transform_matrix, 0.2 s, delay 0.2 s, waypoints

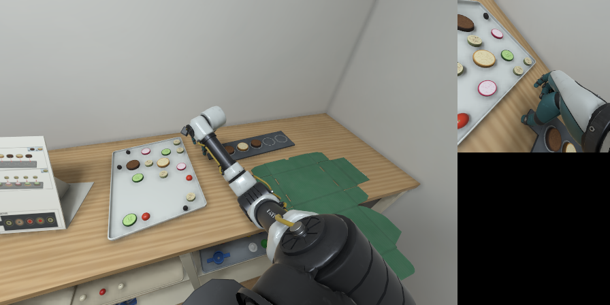R 576 -425 66, 0 0 -100, 98 -18 0, 50, tips 15 2 124, 15 92 126, 6 44 74, -10 40 66, -22 39 60. Base. Head -46 40. Camera 71 -66 586, 50 -55 -67, -72 -69 3
matrix: 0.180 0.984 0.001 0.576 0.984 -0.180 0.005 -0.425 0.005 0.000 -1.000 0.066; gripper: 0.050; thumb: 0.015 0.002 0.124; index: 0.015 0.092 0.126; middle: 0.006 0.044 0.074; ring: -0.010 0.040 0.066; little: -0.022 0.039 0.060
base: 0.000 0.000 0.000
head: -0.809 0.701

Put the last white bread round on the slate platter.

matrix: 0.237 0.972 0.002 0.622 0.972 -0.237 0.002 -0.337 0.002 0.001 -1.000 0.065; gripper: 0.051; thumb: 0.015 0.001 0.124; index: 0.015 0.093 0.125; little: -0.021 0.039 0.060
base: 0.000 0.000 0.001
head: -0.800 0.698
